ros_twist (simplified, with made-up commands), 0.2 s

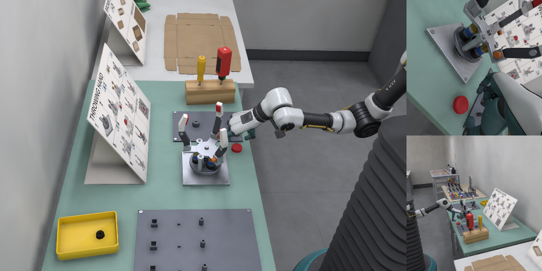R 477 -365 37, -2 -30 -95, 100 -4 -1, 31, tips 16 15 107, 16 78 108, 6 44 74, -10 40 66, -22 39 60. Base. Camera 917 653 1013, -22 -72 -66, -97 25 6

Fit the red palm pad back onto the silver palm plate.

twist: {linear: {x: 0.001, y: 0.004, z: -0.103}, angular: {x: -0.02, y: -0.02, z: -0.16}}
gripper: {position: 0.031}
thumb: {thumb_x: 0.000, thumb_y: 0.000, thumb_z: 0.000}
index: {index_x: 0.000, index_y: 0.000, index_z: 0.000}
middle: {middle_x: 0.000, middle_y: 0.000, middle_z: 0.000}
ring: {ring_x: 0.000, ring_y: 0.000, ring_z: 0.000}
little: {little_x: 0.000, little_y: 0.000, little_z: 0.000}
cmd_vel: {linear: {x: 0.000, y: 0.000}, angular: {z: 0.00}}
